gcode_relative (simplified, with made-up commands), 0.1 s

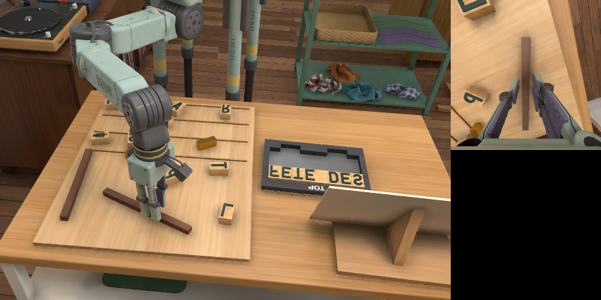R 815 200 51, 0 0 -100, 99 -16 0, 25. Base. Camera 1369 521 728, -73 -23 -64, -33 94 3

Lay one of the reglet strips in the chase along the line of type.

G91 G1 X0.5 Y0.0 Z-3.9
